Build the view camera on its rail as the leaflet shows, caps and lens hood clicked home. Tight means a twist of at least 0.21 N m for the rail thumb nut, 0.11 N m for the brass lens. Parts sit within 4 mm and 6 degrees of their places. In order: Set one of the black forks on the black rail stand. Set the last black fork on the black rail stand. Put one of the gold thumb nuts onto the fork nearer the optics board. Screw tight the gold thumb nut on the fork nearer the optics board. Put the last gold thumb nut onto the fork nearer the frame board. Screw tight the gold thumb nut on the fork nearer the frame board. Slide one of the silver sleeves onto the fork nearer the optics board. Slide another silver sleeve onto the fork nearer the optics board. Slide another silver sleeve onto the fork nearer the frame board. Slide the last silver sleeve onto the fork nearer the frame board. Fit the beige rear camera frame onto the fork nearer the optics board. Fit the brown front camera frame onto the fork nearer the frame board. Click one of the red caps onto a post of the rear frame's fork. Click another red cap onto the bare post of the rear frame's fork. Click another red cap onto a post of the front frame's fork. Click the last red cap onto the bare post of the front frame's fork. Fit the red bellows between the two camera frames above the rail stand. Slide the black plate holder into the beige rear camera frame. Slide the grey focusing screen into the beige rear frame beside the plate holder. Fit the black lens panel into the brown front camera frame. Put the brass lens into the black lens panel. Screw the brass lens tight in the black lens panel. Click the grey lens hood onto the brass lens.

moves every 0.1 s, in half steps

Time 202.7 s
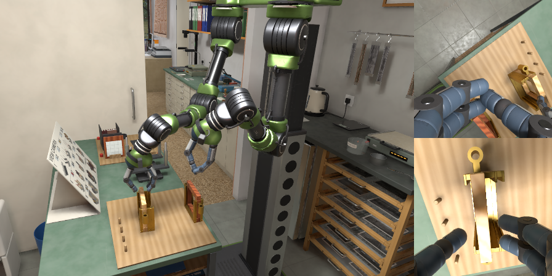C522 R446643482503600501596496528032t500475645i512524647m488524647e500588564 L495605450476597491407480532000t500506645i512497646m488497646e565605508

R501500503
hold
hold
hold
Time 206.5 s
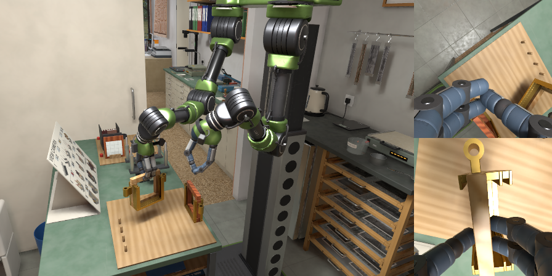C522 R448635490501600494565495424010t500486645i512513647m488513646e497583557 L495605450476597491407480532000t500506645i512497646m488497646e565604508

R510478528452554517500
R510478530446552517500
R510478528444554512500
R509480525445558503500
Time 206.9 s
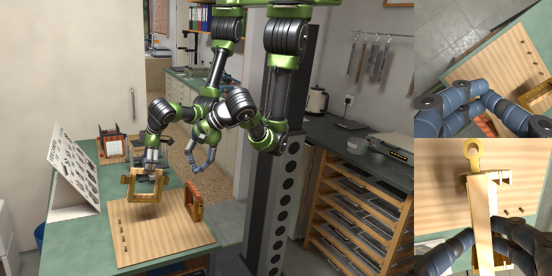C522 R449632494487594469543477413010t500486645i512513647m488513646e503593570 L495605450476597491407480532000t500506645i512497646m488497646e565605508

R508482523448560496500
R506482522448562490500
R506482522452562485500
R506482522454564479500
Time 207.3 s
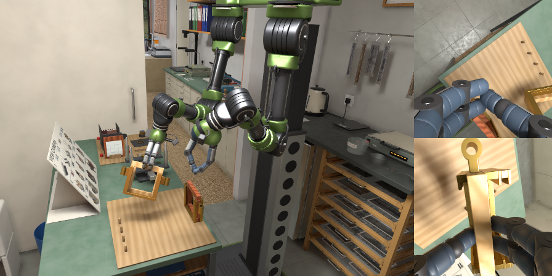C522 R450628497474581447505446416010t500486645i512513647m488514647e507598582 L495605450476597491407480532000t500506645i512497646m488497646e565605508

R507484520459564475500
R507486520460564471500
R506486517464564466500
R506486517467564463500
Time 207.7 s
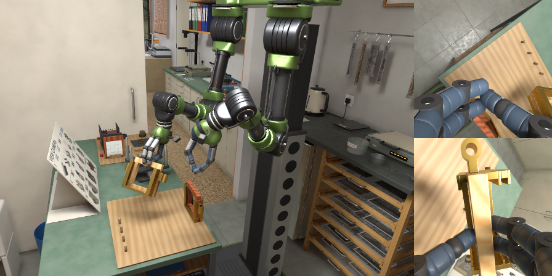C522 R450626499466573441465432436010t500486644i512514647m488514647e509600588 L495605450476597491407480532000t500506645i512497646m488497646e565605508

R505484515471564460500
R505484515474564457500
R505484515478564454500
R505484515483564452500
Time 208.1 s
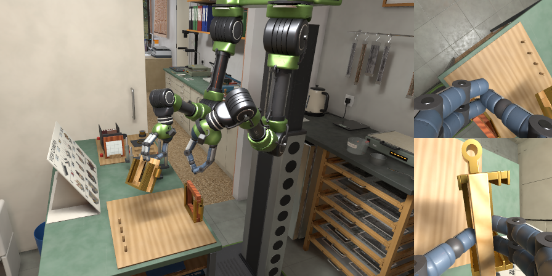C522 R451624501463574444429439466010t500486644i512514647m488514647e509601591 L495605450476597491407480532000t500506645i512497646m488497646e565604508

R504482517486562449500
R505482515491562449500
R504480517493560448500
R504480517498560445500
